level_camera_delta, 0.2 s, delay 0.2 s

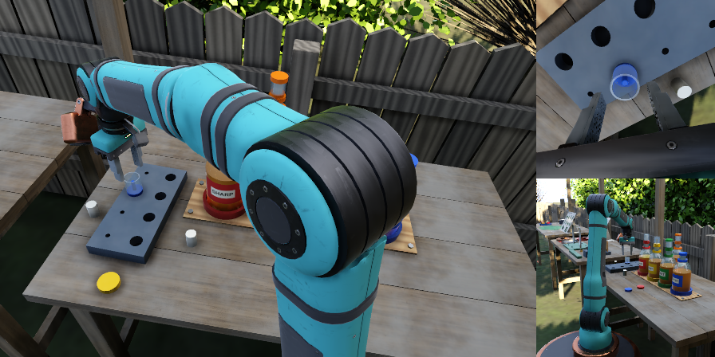R -278 581 610, 0 100 0, -46 0 -89, 50. Camera 691, 6 69 72, 100 -9 0

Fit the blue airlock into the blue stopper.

R500547501
